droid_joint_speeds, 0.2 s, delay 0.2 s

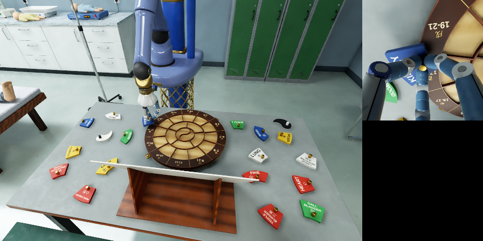R joints -22 39 -8 112 10 31 -56, 471 117 64, -2 0 -100, 45 89 -1, 7, tips 0 -10 146, 10 6 147, -11 6 147. Torso joints 577. Base. Camera 1088 535 659, -70 -29 -65, -35 93 -3

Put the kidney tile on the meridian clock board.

[-0.29, 0.20, -0.15, -0.38, 0.14, 0.19, 0.73, 1.00, 0.000, 0.000, 0.000, 0.000, 0.000, 0.000, 0.000, 0.000, 0.000, 0.000, 0.000, 0.000, 0.00]
